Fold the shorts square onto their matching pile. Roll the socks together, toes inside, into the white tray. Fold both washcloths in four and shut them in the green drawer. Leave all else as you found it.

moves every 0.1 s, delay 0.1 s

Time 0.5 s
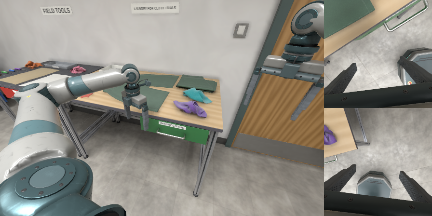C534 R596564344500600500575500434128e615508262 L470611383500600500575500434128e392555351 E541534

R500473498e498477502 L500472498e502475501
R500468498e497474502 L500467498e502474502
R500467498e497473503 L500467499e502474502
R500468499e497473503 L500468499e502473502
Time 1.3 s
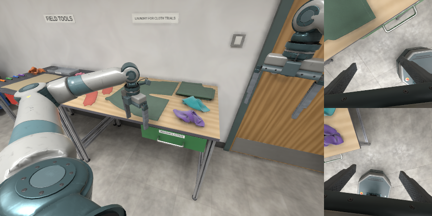C534 R596563344500600500575500434128e615507262 L470610382500600500575500434128e392554351 E541534

R500472498e499475502 L500472499e501474501
R500472498e498474502 L500472498e501473501
R500473498e498475502 L500472499e502474501
R500474498e498476503 L500473499e501475501
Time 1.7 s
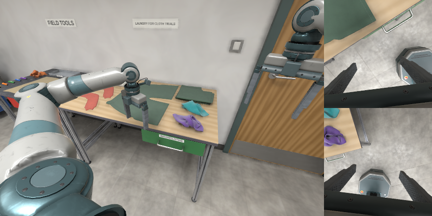C534 R596563344500600500575500434128e615507262 L470610382500600500575500434128e392554351 E541534

R500473498e498476503 L500473498e502475501
R500474499e499476503 L500474498e502475501
R500472499e498475503 L500472498e502474501
R500472498e498475503 L500472499e502473501
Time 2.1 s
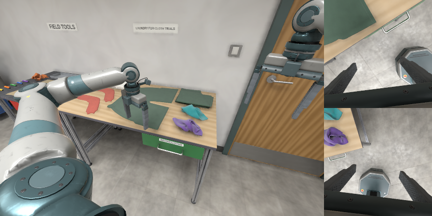C534 R596563344500600500575500434128e615507262 L470610382500600500575500434128e392555351 E541534

R500472498e498475502 L501472499e502474502
R500472498e498475502 L500472499e502475502
R500472498e498475503 L500472498e502475501
R500472498e498475503 L500472498e502474501
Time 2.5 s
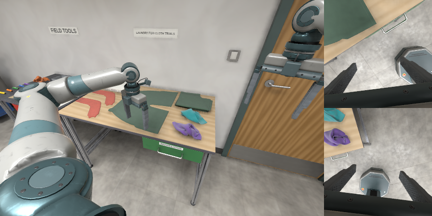C534 R596563344500600500575500434128e615507262 L470610382500600500575500434128e392555351 E541534

R500473498e498475503 L500472498e502474501
R500474498e499476503 L500472499e502474501
R500476498e500476503 L500475499e501473501
R500480498e500479503 L500480499e501476501
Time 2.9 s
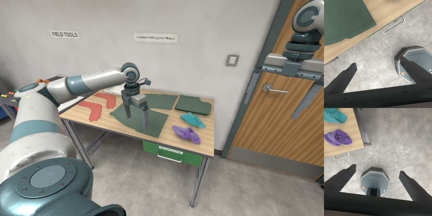C534 R596563344500600500575500434128e615508262 L470610382500600500575500434128e392555350 E541534

R500486498e499485503 L500486498e501483501
R501492498 L500492498
hold
hold
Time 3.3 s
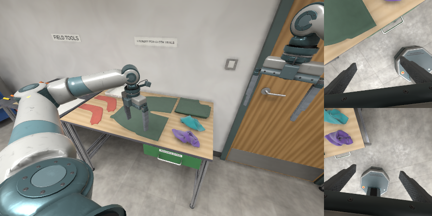C534 R596565344500600500575500434128e615509262 L470612382500600500575500434128e392556350 E541534

hold
hold
hold
B501503501
B504509504
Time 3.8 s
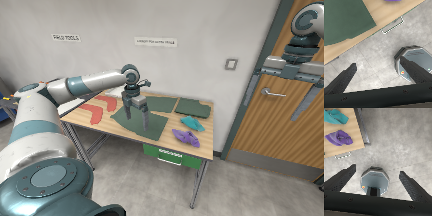C534 R596564344500600500575500434128e615509262 L470612382500600500575500434128e391556351 E541534

B507516507
B509522510
B512529513
B515535516
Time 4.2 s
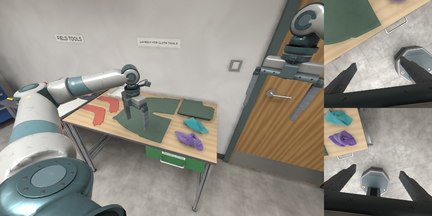C534 R596565345500600500575500434128e613509265 L469612383500600500575500434128e390556352 E541534

B517540518
B518545520
B520550522
B522554524
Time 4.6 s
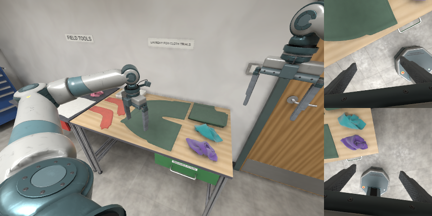C534 R596565345500600500575500434128e613509266 L469612383500600500575500434128e388556353 E541534

B523557526
B524560528
B525562528
B526563528
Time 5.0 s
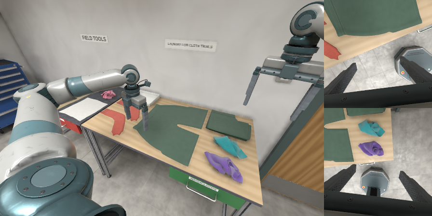C534 R596565344500600500575500434128e613509266 L470612382500600500575500434128e388556353 E541534

B526564529
B526564529
B525563528
B524561528
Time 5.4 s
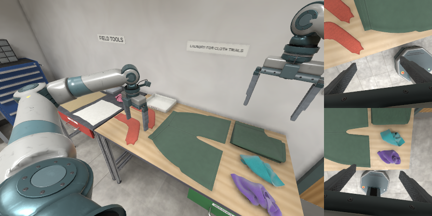C534 R596564344500600500575500434128e613509266 L470612382500600500575500434128e388556352 E541534

B524559527
B523556525
B521552523
L501498498 B519547522
